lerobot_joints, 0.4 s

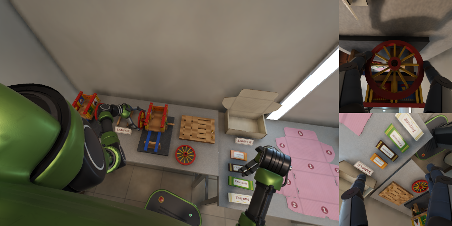R joints 1 -12 126 -13 -75 -155, 442 -239 1041, 3 7 -100, -90 43 0, 126, tips 0 -75 145, 12 74 146, -12 74 147. L joints 49 13 62 63 -71 139, 482 420 903, 19 -69 -70, 98 21 5, 115, tips 0 68 146, 12 -58 149, -12 -70 146. Torso joints 794. Base. Head 25 57. Camera 96 31 1786, 49 23 -84, 42 -91 0
{"right_j1.pos": 0.9, "right_j2.pos": -11.8, "right_j3.pos": 125.6, "right_j4.pos": -12.6, "right_j5.pos": -75.4, "right_j6.pos": -154.6, "right_grip.pos": 100, "right_thumb_x.pos": 0.0, "right_thumb_y.pos": -75.4, "right_thumb_z.pos": 145.4, "right_index_x.pos": 11.5, "right_index_y.pos": 74.1, "right_index_z.pos": 146.4, "right_middle_x.pos": -11.5, "right_middle_y.pos": 74.2, "right_middle_z.pos": 146.7, "left_j1.pos": 49.3, "left_j2.pos": 13.2, "left_j3.pos": 62.2, "left_j4.pos": 62.6, "left_j5.pos": -71.0, "left_j6.pos": 139.2, "left_grip.pos": 91, "left_thumb_x.pos": 0.0, "left_thumb_y.pos": 68.2, "left_thumb_z.pos": 145.7, "left_index_x.pos": 11.5, "left_index_y.pos": -58.4, "left_index_z.pos": 149.2, "left_middle_x.pos": -11.5, "left_middle_y.pos": -69.7, "left_middle_z.pos": 146.1, "t1.pos": 793.6, "forward.pos": 0.0, "left.pos": 0.0, "turn_left.pos": 0.0, "pan.pos": 24.9, "tilt.pos": 57.3}

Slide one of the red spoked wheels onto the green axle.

{"right_j1.pos": 0.9, "right_j2.pos": -11.8, "right_j3.pos": 125.6, "right_j4.pos": -12.7, "right_j5.pos": -75.4, "right_j6.pos": -154.6, "right_grip.pos": 100, "right_thumb_x.pos": 0.0, "right_thumb_y.pos": -74.9, "right_thumb_z.pos": 145.1, "right_index_x.pos": 11.5, "right_index_y.pos": 74.2, "right_index_z.pos": 146.3, "right_middle_x.pos": -11.5, "right_middle_y.pos": 74.1, "right_middle_z.pos": 146.8, "left_j1.pos": 46.8, "left_j2.pos": 11.0, "left_j3.pos": 65.2, "left_j4.pos": 62.6, "left_j5.pos": -69.2, "left_j6.pos": 141.1, "left_grip.pos": 80, "left_thumb_x.pos": 0.0, "left_thumb_y.pos": 61.2, "left_thumb_z.pos": 147.7, "left_index_x.pos": 11.5, "left_index_y.pos": -58.6, "left_index_z.pos": 149.2, "left_middle_x.pos": -11.5, "left_middle_y.pos": -55.6, "left_middle_z.pos": 150.1, "t1.pos": 793.6, "forward.pos": 0.0, "left.pos": -0.1, "turn_left.pos": 0.0, "pan.pos": 24.8, "tilt.pos": 57.3}
